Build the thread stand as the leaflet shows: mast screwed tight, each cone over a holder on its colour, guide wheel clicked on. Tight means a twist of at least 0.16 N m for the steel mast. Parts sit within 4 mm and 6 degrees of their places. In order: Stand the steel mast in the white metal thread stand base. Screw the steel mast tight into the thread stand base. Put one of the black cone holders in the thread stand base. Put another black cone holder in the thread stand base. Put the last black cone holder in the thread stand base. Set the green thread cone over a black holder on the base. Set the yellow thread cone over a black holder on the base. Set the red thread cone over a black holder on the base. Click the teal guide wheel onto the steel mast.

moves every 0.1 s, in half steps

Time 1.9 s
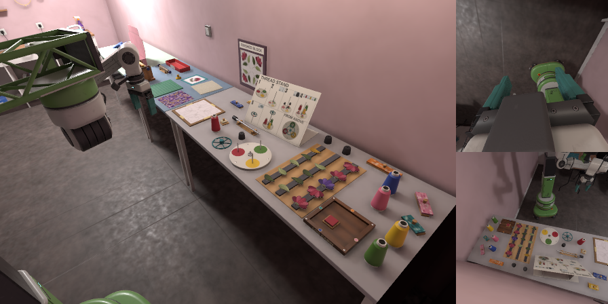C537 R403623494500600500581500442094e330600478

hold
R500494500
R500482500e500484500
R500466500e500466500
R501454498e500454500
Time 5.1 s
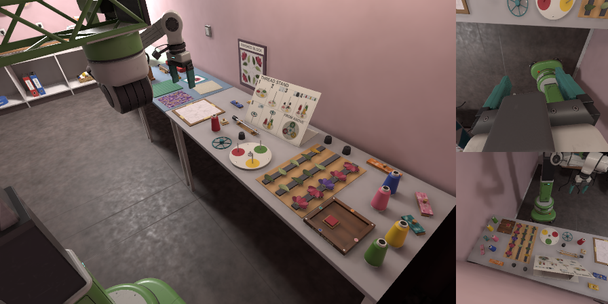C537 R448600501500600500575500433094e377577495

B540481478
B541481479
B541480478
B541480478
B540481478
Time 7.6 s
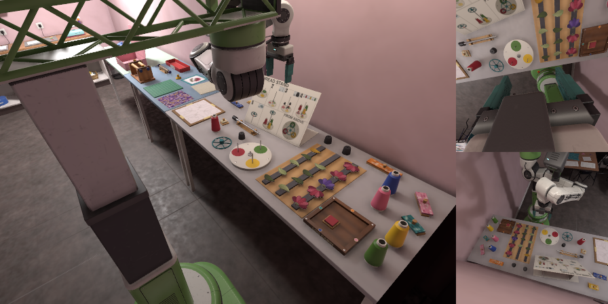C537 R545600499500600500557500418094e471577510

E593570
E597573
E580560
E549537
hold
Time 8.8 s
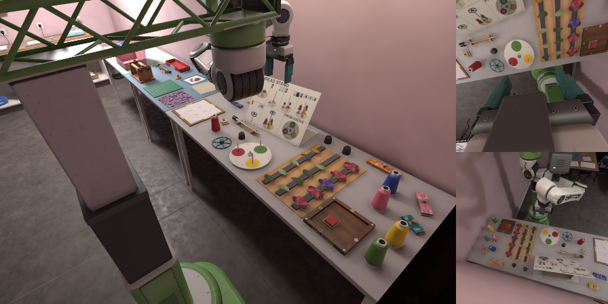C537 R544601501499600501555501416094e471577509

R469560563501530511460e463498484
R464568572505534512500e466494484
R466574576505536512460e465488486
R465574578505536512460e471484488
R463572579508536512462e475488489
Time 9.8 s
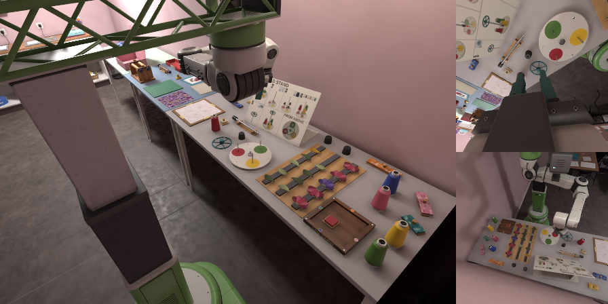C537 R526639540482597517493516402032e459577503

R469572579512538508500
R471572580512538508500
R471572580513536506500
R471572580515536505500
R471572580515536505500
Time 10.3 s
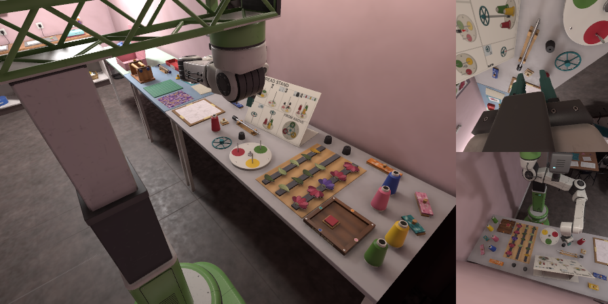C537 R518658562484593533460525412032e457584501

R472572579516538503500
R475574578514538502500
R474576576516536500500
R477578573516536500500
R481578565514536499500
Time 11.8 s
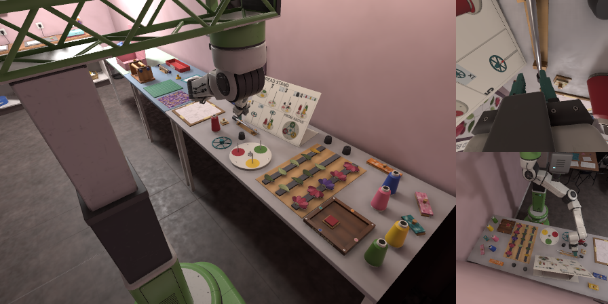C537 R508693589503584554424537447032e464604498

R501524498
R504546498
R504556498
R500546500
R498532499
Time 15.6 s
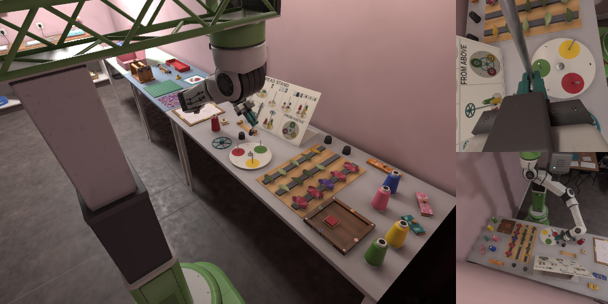C537 R524674533549576457426510434011e455611488

R478474428465506483500e485522471
R478478428465506483500e486524470
R476484429466506481500e489526470
R477490435468504483500
R482506450475504486500
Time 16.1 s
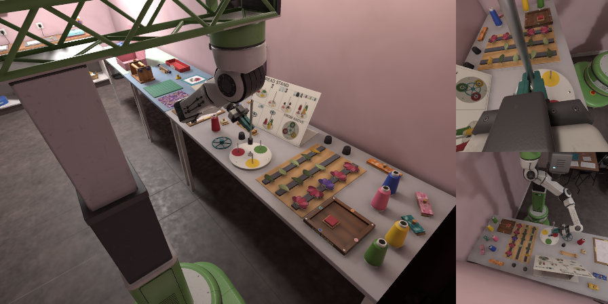C537 R517669513558548434424502435011e452617480

R488522468482504490500
R495526485
R500522494497500500500
R500512500
hold
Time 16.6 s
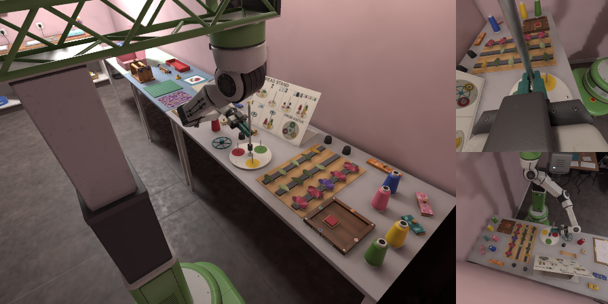C537 R516674510558542430423500436011e454621478

hold
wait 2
R500502500
R497504503
R498508506
R498508506
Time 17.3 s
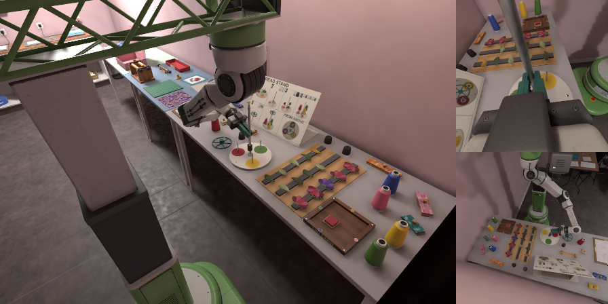C537 R516675511558542430423500436011e455622479

R499510502
R500508500
R503506497
R504504495
R502504494
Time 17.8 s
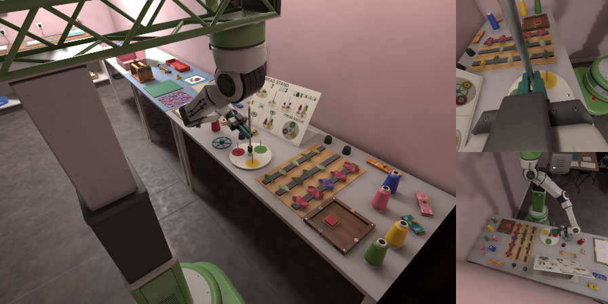C537 R516677511558542430423500436011e456622479

R501504496
R500506500
R499506502
R499508502
R500508500
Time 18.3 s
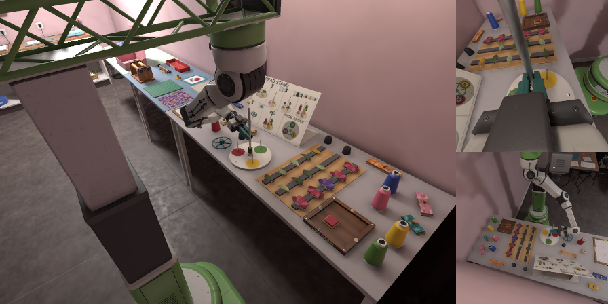C537 R516679510558542430423500436011e457623479

R500508500
R500506500
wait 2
R500502503500500500525
R500500503
hold
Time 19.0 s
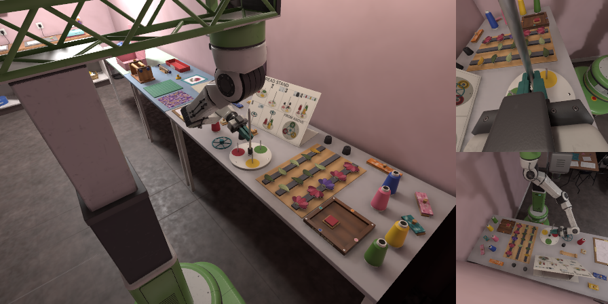C537 R516680510558542430423500436011e457623479

hold
hold
hold
hold
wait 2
R498470499505500504500e474482496
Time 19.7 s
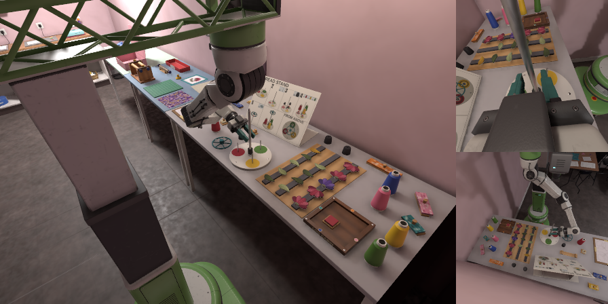C537 R516680511558542430423500436036e458623479

R498440499511500509500e454468489
R496414502515500513500e444456489
R500404503517500514500e445450490
R500402500520500517500e449446495
R500414497521500518500e456446496
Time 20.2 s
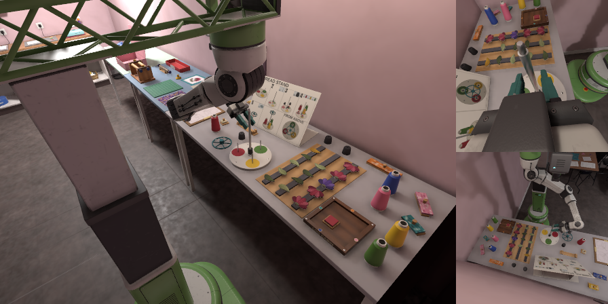C537 R516659511552558437423500436036e444612477

R498444499524500518500e467454498
R500476500527500521500e474460499
R500492500527500523500
R500494500527500523500
R499494502530500523500
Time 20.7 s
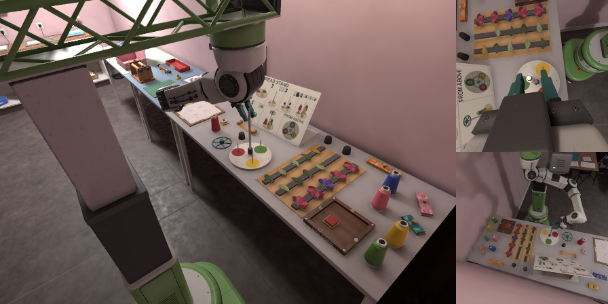C537 R516651511538580454423500436036e437601477

R500494500530500523500
R500492500529500525500
R500492500529500525500e493454515
R500492500529500525500e496454517
R498494499529500522500e501460517
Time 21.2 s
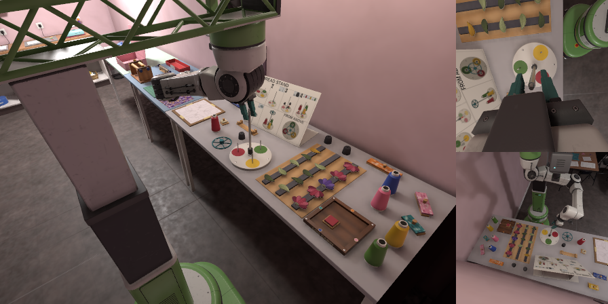C537 R516650511518596478423500436036e435590480

R499498502527500523500
R496502505526500522500
R496504505521500518500
R496504502515494513500
R497504500506458508500
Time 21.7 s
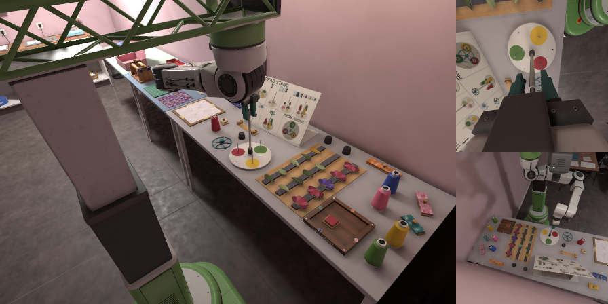C537 R515650512501600499424500435036e437584485

R500502500500418503500
R500500500500396500500e501526493
R500500500500392500500
R500498500500392500500
R500498500500392500500
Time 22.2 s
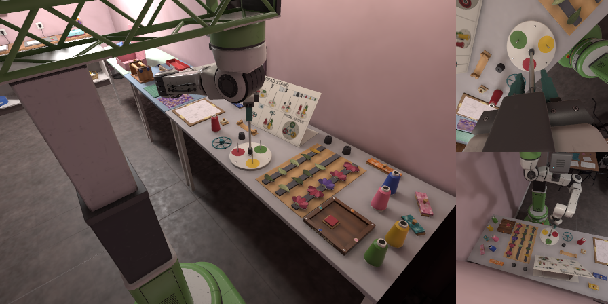C537 R515651512500600500491500400036e437591483

R500500500500392500500
R501500498500392500500e506532490
R500500500499392502500
R498500499499392502500
R500500500500392500500e503512497
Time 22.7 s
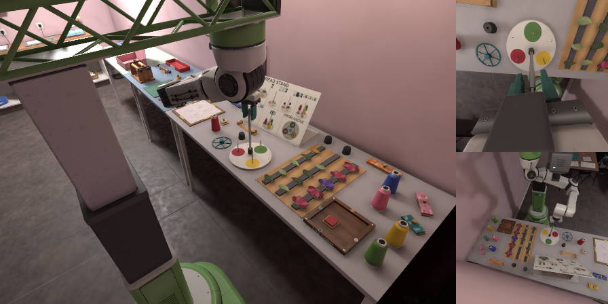C537 R515650512500600500583500445036e439600480

R500500500502392501500e500502500
R500498500500392500500e500496503
R501500498500392500500e500502500
R498500499500392500500e499494502
R501500498500392500500e500498500
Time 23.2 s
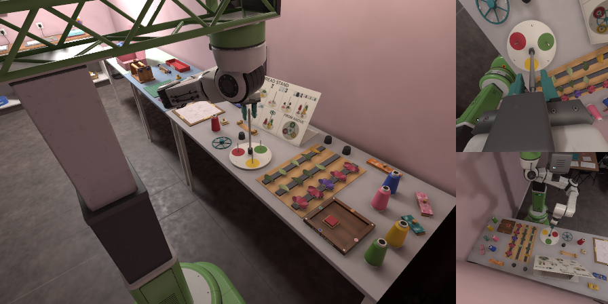C537 R515651512500600500592500539036e439600480

R500498500500392500500e501506498
R500498500500392500500e500500500
R500500500500392500500e503508497
R500500500500400500500
R501500498500436500500
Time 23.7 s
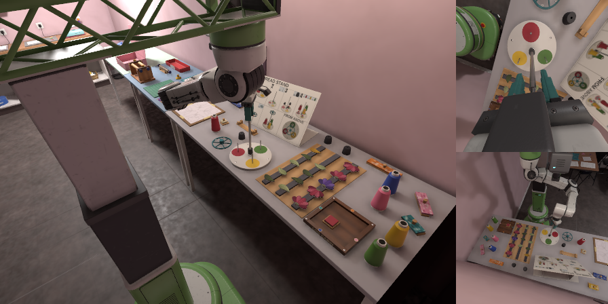C537 R515651512500600500521500598036e440603479

R500498500500474500500
hold
R500500500
hold
R500500500500502500464
R500500500500504500500
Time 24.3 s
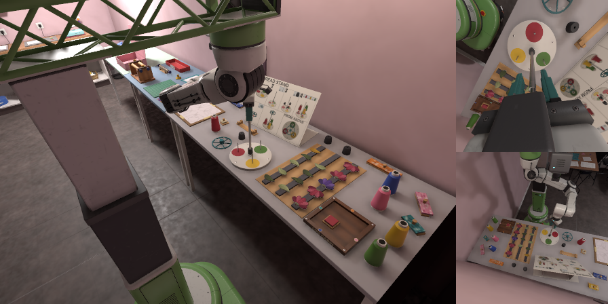C537 R515650512500600500511500599036e440604478

R500500500500506500500
R500500500500508500500
R500498500500532500500e495482506
R498498499500572500500
R498500499500602500500e488458514
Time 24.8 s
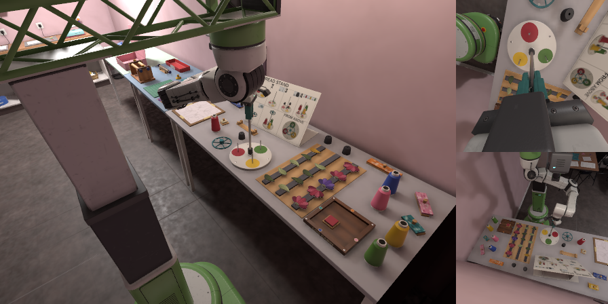C537 R515650512500600500546500589011e439601480

R501500498500614500500
R501500498500616500500
R498500499500616500500e495460512
R498500499500614500500
R498500499500614500500
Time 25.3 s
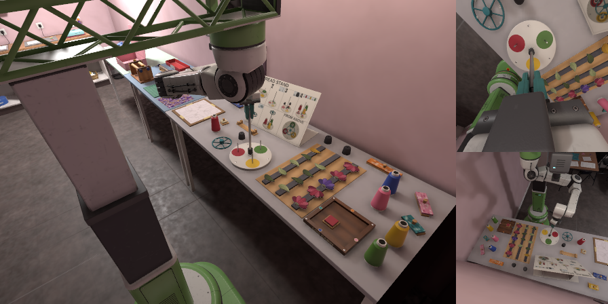C537 R515650512500600500600500506011e437591483

R498500499500614500500e497462510
R501500498500616500500
R501500498500616500500
R498500499500614500500
R498500499500614500500e501468508
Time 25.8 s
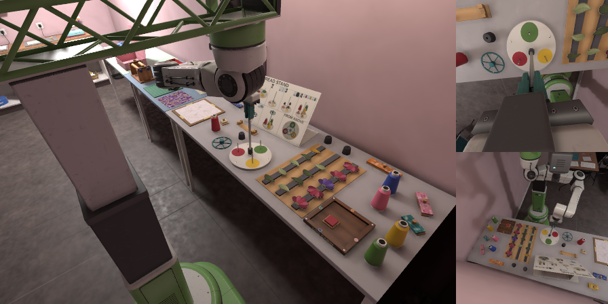C537 R515650512500600500564500423011e437582485

R498500499500616500500
R498500499500616500500
R498500499500614500500e502474507
R500500500500614500500
R501500498500616500500
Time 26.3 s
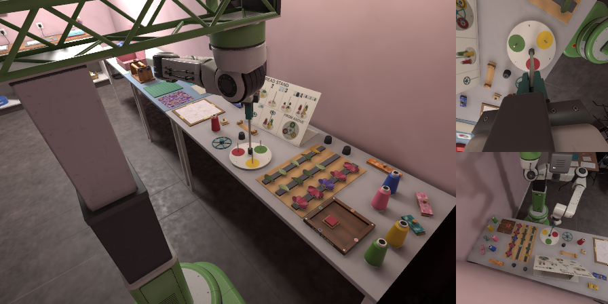C537 R515651512500600500456500410011e438575488

R498500499500616500500e505474507
R498500499500614500500
R498500499500614500500
R498500499500616500500
R500500500500616500500e503478505
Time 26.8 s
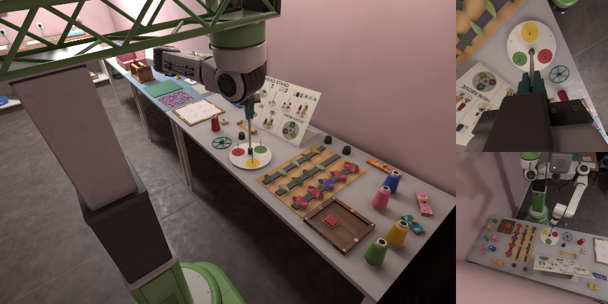C537 R515651512500600500402500482011e439569489

R500500500500614500500
R500500500500614500500
R498500499500616500500e506480505
R498500499500590500500
R500500500500546500500
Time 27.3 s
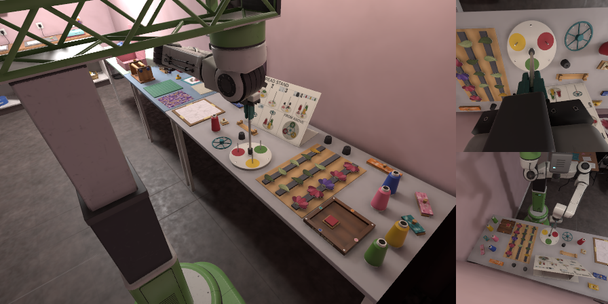C537 R515651512500600500430500572011e440564490

hold
hold
hold
R498500499500496500510
R498500499500486500500
R500500500500450500500
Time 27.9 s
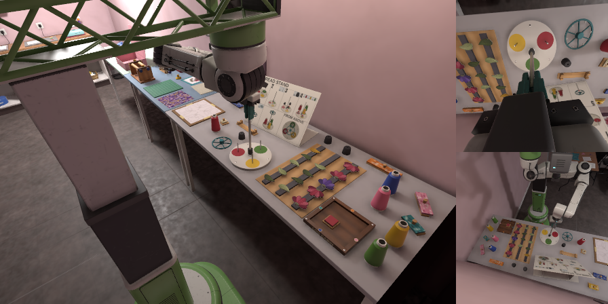C537 R515651512500600500433500574011e440564490

R500500500500410500500
R500500500500390500500e497512497
R501500498500388500500
R501500498500388500500
R500500500500388500500
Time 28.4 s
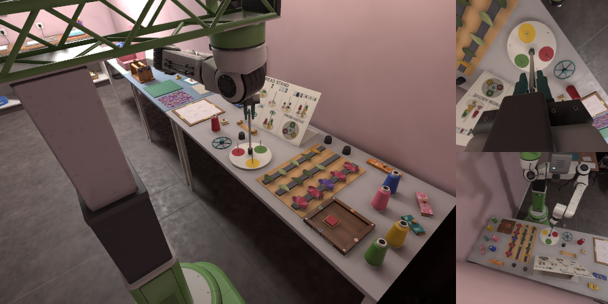C537 R515651512500600500400500490021e439569489

R500498500500388500500
R498500499500388500500e497516495
R500500500500388500500
R500500500500388500500
R500500500500388500500
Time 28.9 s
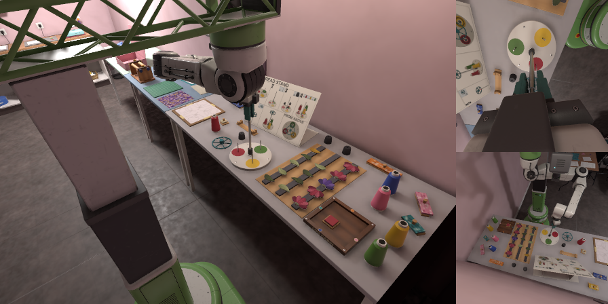C537 R515651512500600500456500410021e438574487

R500498497499388502500e498520496
R500498500499388502500
R500500500500388500500
R500500500500388500500e497524492
R501500498500388500500
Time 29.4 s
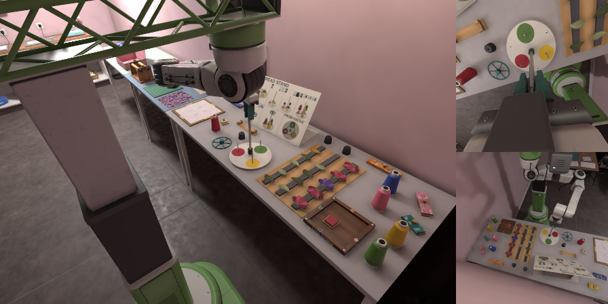C537 R515651512500600500553500415021e437581486

R500500500500388500500
R500500500500388500500
R500498500500388500500e504528493
R500500500499388502500
R500500500500388500500
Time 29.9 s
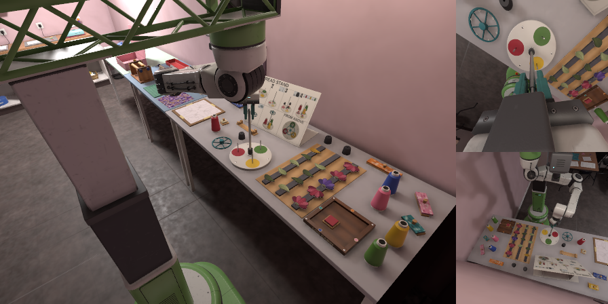C537 R515651512500600500600500500021e437589483

R500500500500388500500e503534490
R500500500500388500500
R501500498500388500500
R501500498500388500500e508538488
R500498500499388502500
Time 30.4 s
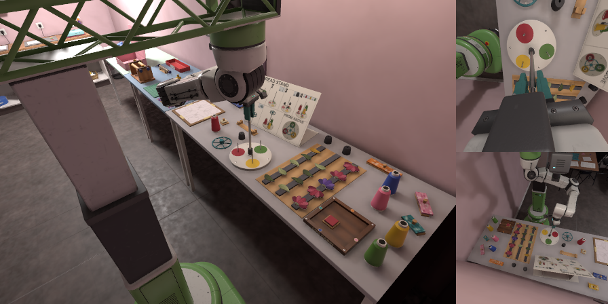C537 R515651512500600500561500580021e439599480

R500498500499388502500
R500500500500396500500e512540486
R498500499502434501500
R498500499502474501500
hold
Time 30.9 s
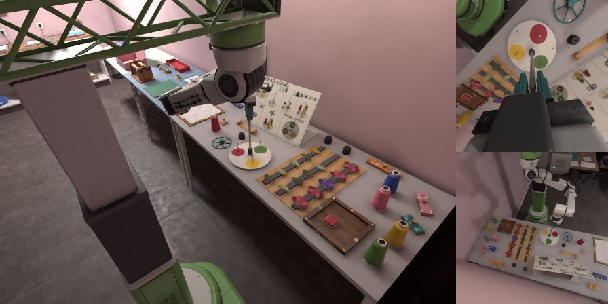C537 R515651512500600500484500599021e441606478

hold
hold
R500500500500502500479
R500500500500504500500
R500498500500508500500
R500498500500516500500
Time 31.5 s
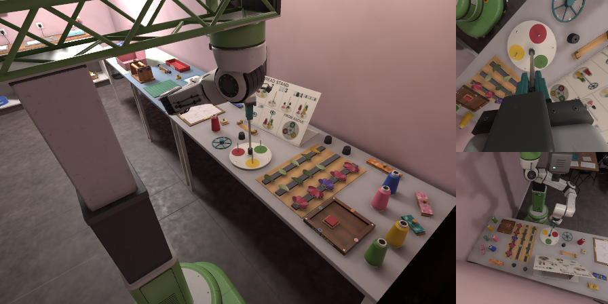C537 R515651512500600500489500599012e441606478

R500500500500550500500
R501500498500588500500e490464512
R501500498500608500500
R501500498500610500500
R501500498500612500500e493458515
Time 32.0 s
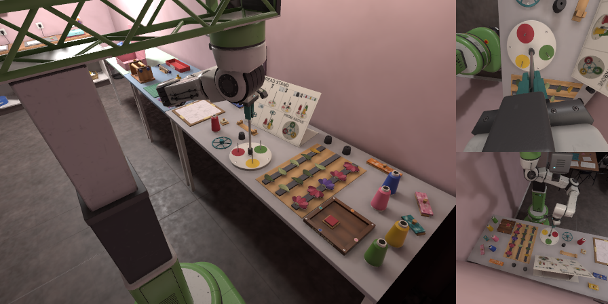C537 R515651512500600500565500576011e439598480

R500500497500612500500
R500500497500612500500
R500500497500612500500e498464511
R500500497500612500500
R500500497500612500500
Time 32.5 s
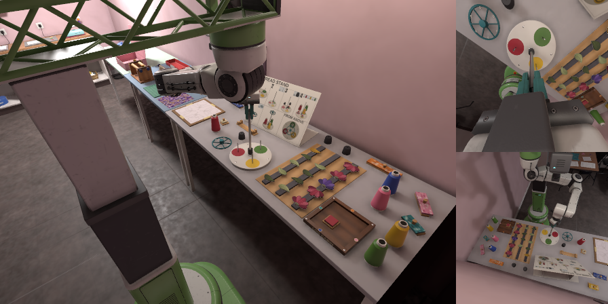C537 R515651512500600500599500485011e437588483

R500500497500612500500e501466511
R500500497500612500500
R498500499500610500500
R498500499500610500500e501470508
R500500497500612500500
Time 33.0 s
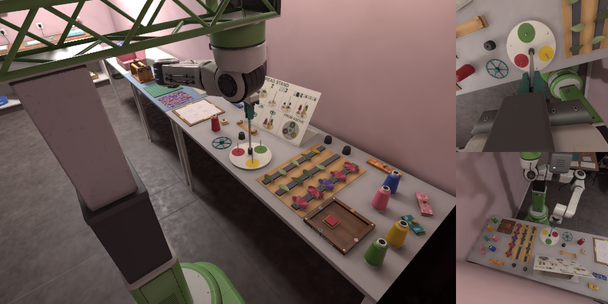C537 R515651512500600500540500408011e437580486

R498500499500612500500
R498500499500612500500e502472507
R498500499500612500500
R498500499500612500500
R498500499500612500500e503478505
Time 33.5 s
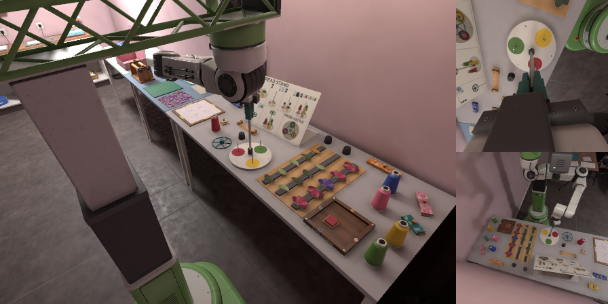C537 R515651512500600500443500418011e438574488

R498500499500612500500
R498500499500612500500
R498500499500612500500e502478504
R500500500500612500500
R500500500500610500500
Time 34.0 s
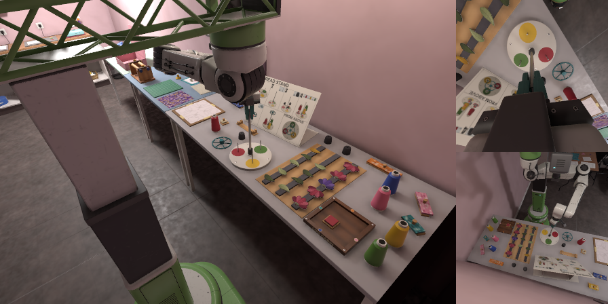C537 R515651512500600500400500504011e439568489

R500500500500610500500
R500500500500612500500e506478505
R500500500500606500500
R500500500500568500500
hold
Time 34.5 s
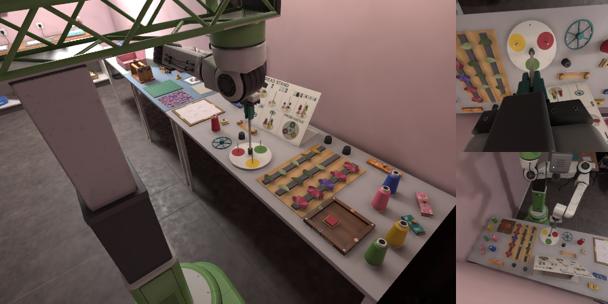C537 R515651512500600500432500574011e440564490

hold
hold
R500500500500496500510
R500500500500486500500
R500500500500450500500
R500500500500412500500
